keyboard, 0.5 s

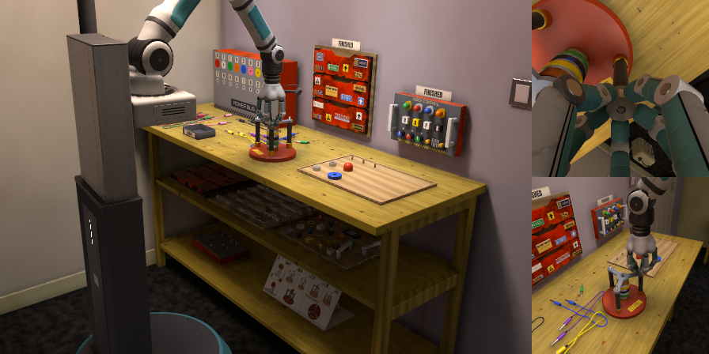R 28 548 2081, 0 100 0, -86 0 -52, 22, tips 0 -18 146, 18 -6 146, 12 15 146, -11 15 147, -17 -6 146. Base. Camera 704, 0 35 94, 100 -1 0

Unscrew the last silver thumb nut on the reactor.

> d1 r1 w1 e14 z3 thumb 0 -14 7 index 17 -9 9 middle 10 15 9 ring -14 14 10 little -19 -4 10
